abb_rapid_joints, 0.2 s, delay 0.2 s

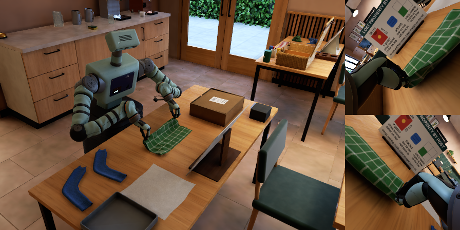R joints 55 54 -48 136 63 -109 104, 471 -130 69, 9 1 -100, 98 15 9, 0, tips 12 29 104, 17 38 104, 3 39 106. L joints 38 41 -32 142 63 -133 107, 445 158 69, 11 1 -99, -99 -2 -11, 0, tips 13 -35 103, 18 -43 105, 3 -41 104. Torso joints 143. Base. Camera 1395 -1038 968, -55 67 -50, 77 64 2
T_ROB_R: MoveAbsJ [55.2,54.5,-47.9,135.8,63.1,-109.1,104.2], vmax, fine, tool0;
T_ROB_R: g_MoveTo 0.0;
T_ROB_R: Set_thumb [12.2,29.0,103.7];
T_ROB_R: Set_index [17.4,38.0,104.1];
T_ROB_R: Set_middle [3.2,38.8,105.5];
T_ROB_L: MoveAbsJ [38.0,41.4,-31.9,141.8,63.1,-133.0,107.4], vmax, fine, tool0;
T_ROB_L: g_MoveTo 0.0;
T_ROB_L: Set_thumb [12.6,-35.1,103.4];
T_ROB_L: Set_index [17.7,-43.0,105.1];
T_ROB_L: Set_middle [3.3,-40.8,103.5];
Set_torso [143.4];
Set_base [0.0,0.0,0.0];

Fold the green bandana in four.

T_ROB_R: MoveAbsJ [61.5,54.0,-43.9,131.3,63.8,-107.0,100.0], vmax, fine, tool0;
T_ROB_R: Set_thumb [17.0,61.6,86.6];
T_ROB_R: Set_index [14.5,17.1,90.5];
T_ROB_R: Set_middle [5.3,25.6,97.1];
T_ROB_L: MoveAbsJ [45.9,42.5,-27.7,138.3,65.4,-131.8,104.5], vmax, fine, tool0;
T_ROB_L: Set_thumb [17.5,-66.6,84.3];
T_ROB_L: Set_index [15.9,-21.1,91.9];
T_ROB_L: Set_middle [4.3,-33.1,98.8];
Set_base [-0.1,0.1,0.0];
